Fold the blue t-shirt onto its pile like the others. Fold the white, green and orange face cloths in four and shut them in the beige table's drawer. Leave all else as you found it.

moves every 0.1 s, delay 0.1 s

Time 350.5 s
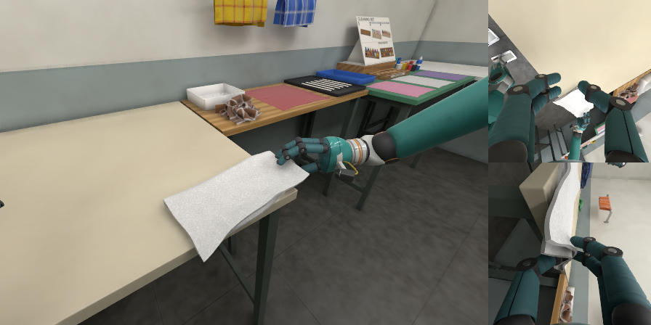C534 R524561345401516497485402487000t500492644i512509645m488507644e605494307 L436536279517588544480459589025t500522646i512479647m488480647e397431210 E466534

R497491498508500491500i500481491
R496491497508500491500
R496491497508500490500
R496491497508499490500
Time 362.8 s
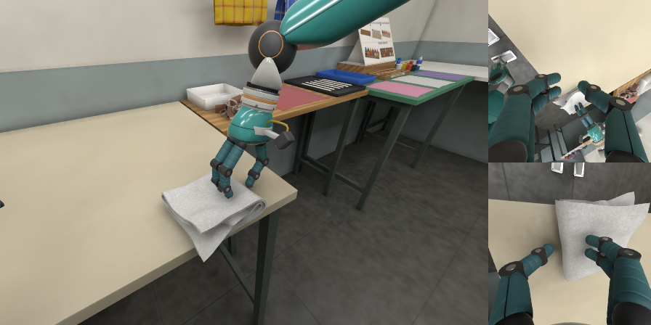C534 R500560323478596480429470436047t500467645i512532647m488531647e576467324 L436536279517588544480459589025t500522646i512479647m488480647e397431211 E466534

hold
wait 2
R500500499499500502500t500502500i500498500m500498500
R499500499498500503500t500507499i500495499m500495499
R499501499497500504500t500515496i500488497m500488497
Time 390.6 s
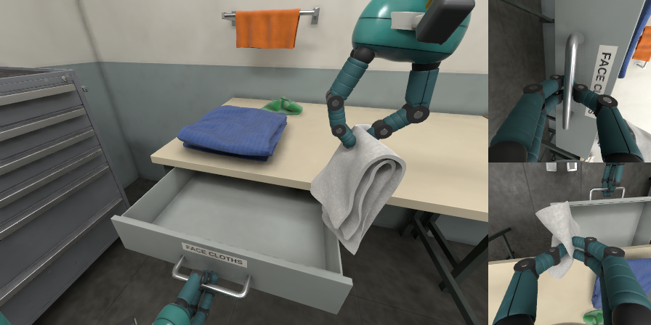C532 R537523308491600503405490530004t500489643i512510644m488511645e596446256 L484592300528531591509405530000t500502643i512499644m488499644e416527274 E517532

R478504514e479505513 L498501496
R478505514e478506513
R478506513e478507512 L498501497
R478507513500499500500e477508511 L498501497
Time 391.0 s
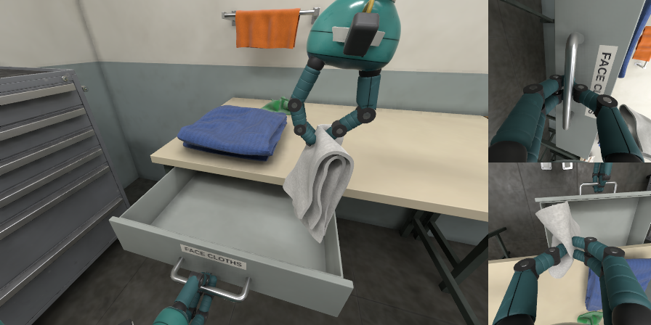C532 R527525314491600503405490530004t500489643i512510644m488511645e586449262 L483592299528531591509405530000t500502643i512499644m488499644e415527273 E517532

R478506513 L498501497
R478507513 L498501497
R478508513 L498501496
R478508512
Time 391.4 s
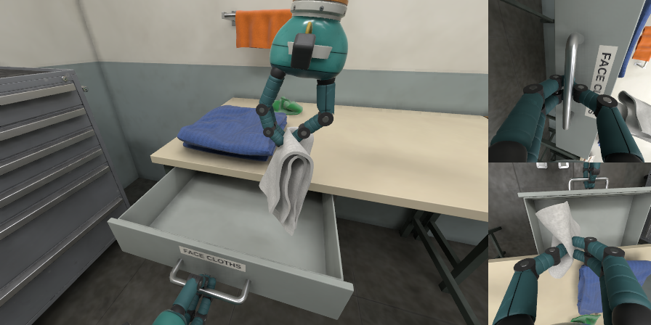C532 R518529320491600502405490529004t500489643i512510644m488511645e575453267 L483592298528531591509405530000t500502643i512499644m488499644e415528273 E517532

R478508512 L499501497
R479509512 L498501497
R479510511 L498501496
R479510511
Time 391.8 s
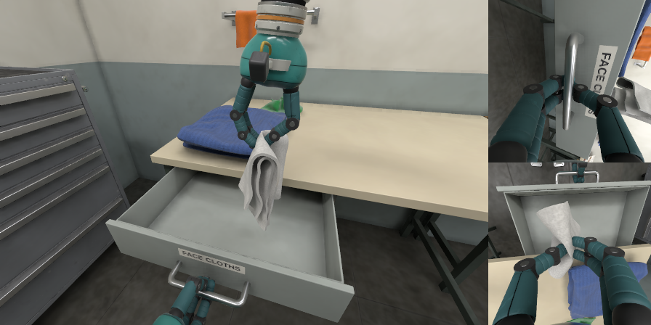C532 R508532326491600502405490529004t500489643i512510644m488511645e564458270 L483592297528531591509405530000t500502643i512499644m488499644e415528272 E517532

R482508509 L499501497
R485507507 L499501497
R489505505
R493503503 L499501498
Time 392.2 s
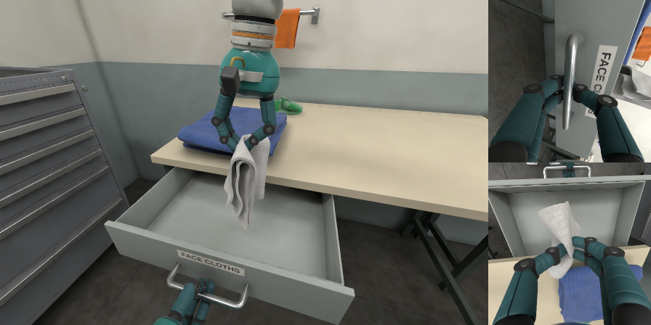C532 R501536329491600502405490529004t500489643i512510644m488511645e553463271 L483592296528531591509405530000t500502643i512499644m488499644e415528272 E517532

R497502502
hold
R500500500
hold
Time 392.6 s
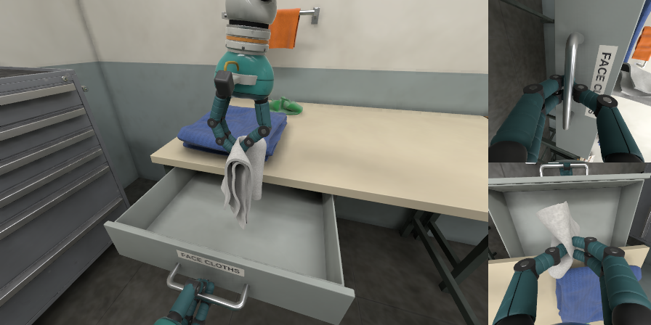C532 R499537330491600503405490529004t500489643i512510644m488511645e550464271 L483592296528531591509405530000t500502643i512499644m488499644e415528272 E517532

hold
hold
hold
hold
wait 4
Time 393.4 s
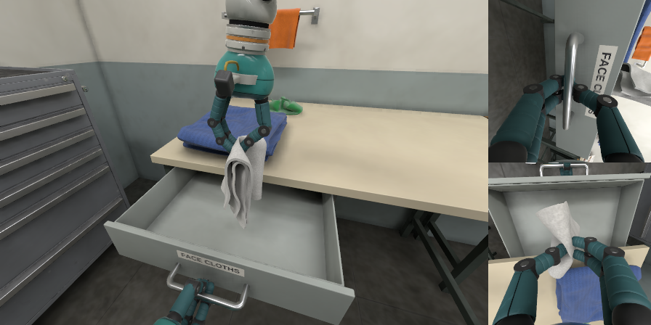C532 R499537330491600503405490529004t500489643i512510644m488511645e550464271 L483592296528531591509405530000t500502643i512499644m488499644e415528272 E517532

Lt500481488i500514493m500513493
Lt500487492i500509495m500508495
L499501499t500493496i500504498m500503498
Lt500499499i500499500m500498500
R499501500500501501500e500497500 Lt500502500i500497501m500497501
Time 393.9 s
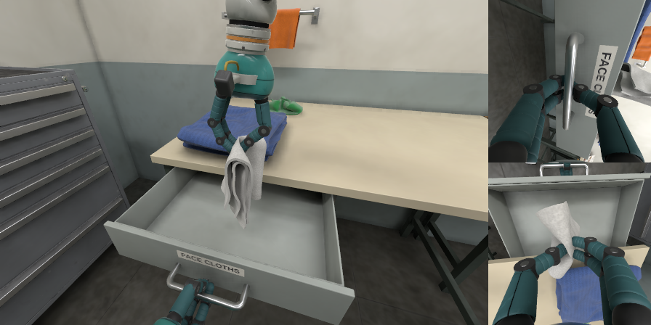C532 R500537330491600503405490529004t500489643i512510644m488511645e550464271 L483592296528531591509405530000t500503643i512499645m488498645e415528272 E517532

R497504501501501503500 Li500497501m500497501
R495508502502500505500
R493513501502500507500i500483492
R492516501503500509500m500481491
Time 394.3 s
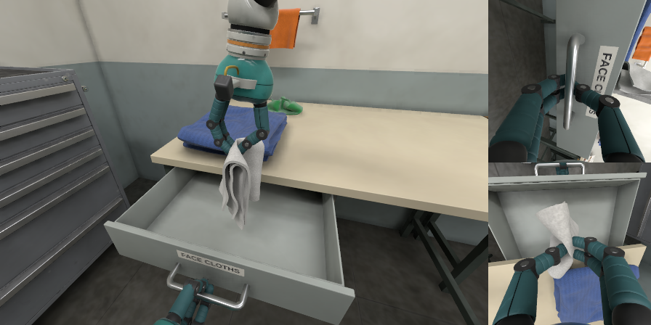C532 R498539331486599504406486529004t500490643i512510644m488511645e551465271 L482592295528531591509405530000t500505644i512496646m488496645e415528272 E517532

R492516502503500510500
R493516502503500510500 Lt500499500m500500501
R493517502504500511500 Li500501500m500501500
R495518502504500512500 Lm500501500
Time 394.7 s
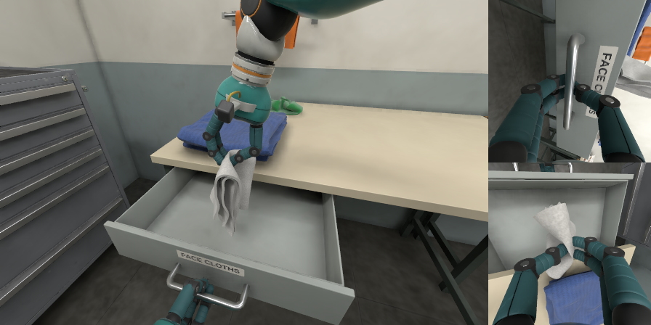C532 R494546331472596508409471528003t500490643i512510644m488511645e556471270 L482592295528531591509405530000t500505644i512495646m488495646e415528272 E517532

R496518501504500512500 Lt500499500
R497518500504500512500i500482492
R499517500503500512500 Lm500501500
R502517500503500511500 Lt500498500
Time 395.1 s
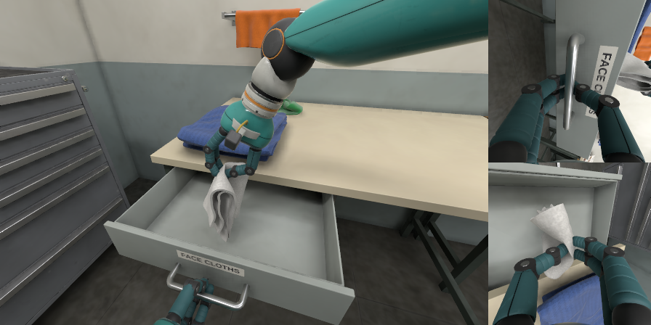C532 R492553332456589514415454526003t500490643i512510645m488511646e563481268 L482592295528531591509405530000t500505644i512496646m488495646e415528272 E517532

R504519499503500509500e512519493
R505519499503500508500 Li500501500
R507518498503501508500 Lm500502499
R509517497502501508500
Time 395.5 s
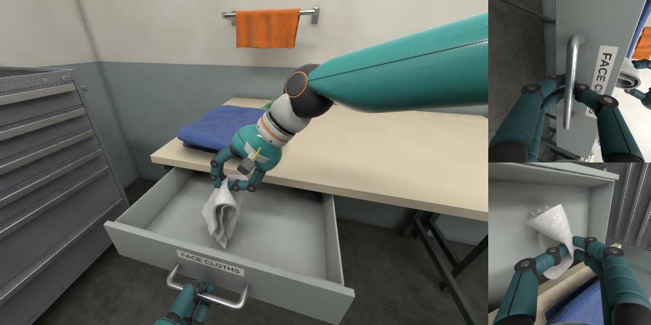C532 R493561332444581517423441524003t500491643i512510645m488512646e568490265 L482592295528531591509405530000t500505645i512495646m488495646e415528272 E517532

R510517497502500508500 Li500502499
R511516497502500506500
R512514496501500504500
R514511496501500503500
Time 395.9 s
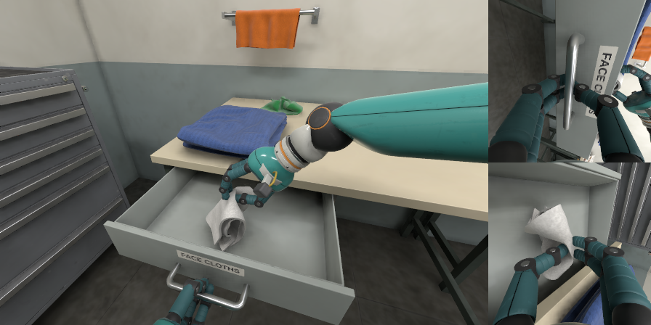C532 R497568330435573520430432522003t500491643i512510645m488512646e573500260 L482592295528531591509405530000t500505645i512496646m488495646e415528272 E517532

R515511495501500502500
R515510495501500502500
R515510495
R516510496
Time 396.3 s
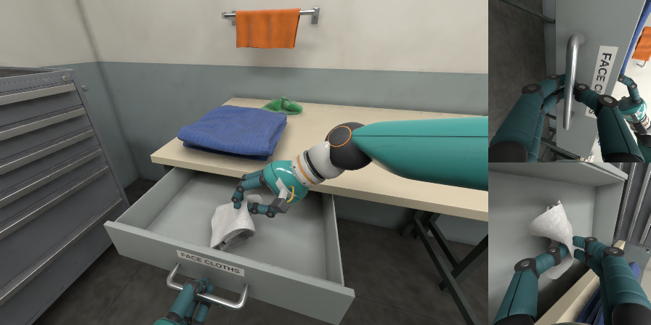C532 R503573328432571521433429521003t500491643i512510645m488512646e577505256 L482592295528531591509405530000t500505645i512496646m488495646e415528272 E517532

R515511496499500499500
R514512495499500498500
R514511495499500497500
R514511495499500497500e505498499
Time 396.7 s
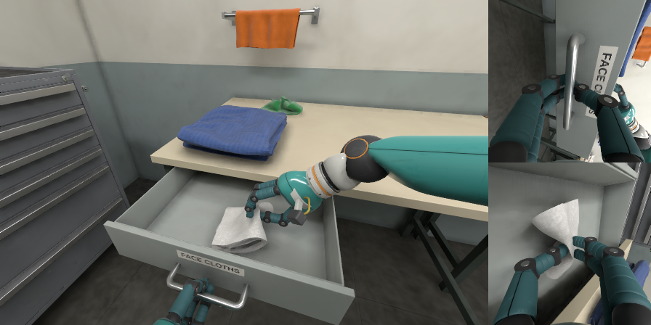C532 R510578327433571521432430521003t500491643i512510645m488512646e580507253 L482592295528531591509405530000t500505645i512496646m488495646e415528272 E517532

R514511496499500497500
R513510497499500497500
R510509496499500497500
R508506498
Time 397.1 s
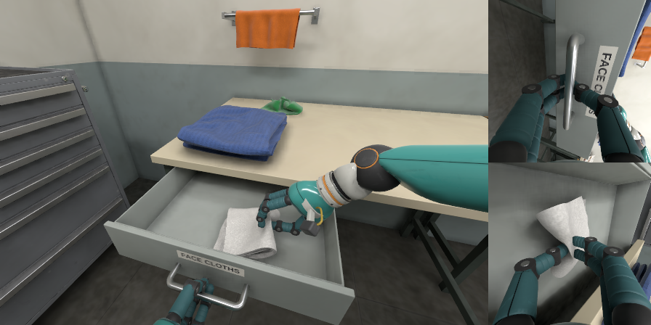C532 R516583325437575519429434522003t500491643i512510645m488512646e582507252 L482592295528531591509405530000t500505645i512496646m488495646e415528272 E517532

R506504499500500498500
R504503499
hold
hold
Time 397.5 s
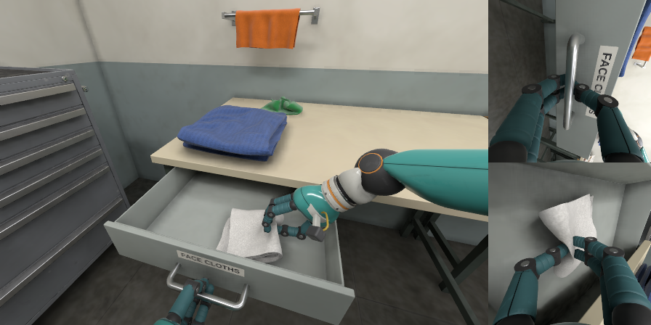C532 R519585324439577519427436522003t500491643i512510645m488512646e583507252 L482592295528531591509405530000t500505645i512496646m488495646e415528272 E517532

R500500500
hold
R501501500499500499500
R505504499498500497500
R508506498498500495500
R508507497498500494500
